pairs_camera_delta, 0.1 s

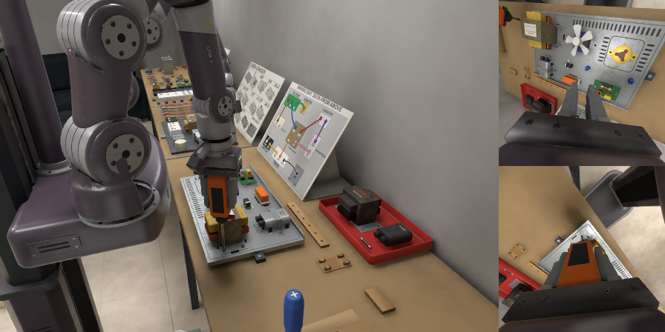R -64 75 784, 2 89 46, -98 -7 18, 47. L -57 -79 1060, 16 99 5, -27 -1 96, 19. Base. Camera 568, -3 -89 -45

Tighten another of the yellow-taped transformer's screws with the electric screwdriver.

R: position x=+0 y=+5 z=+1 rotation rx=-0.5 ry=+0.3 rz=+0.4 grip=-10 | L: position x=+0 y=+0 z=+0 | base forward=+0 left=+0 turn_left=+0.0
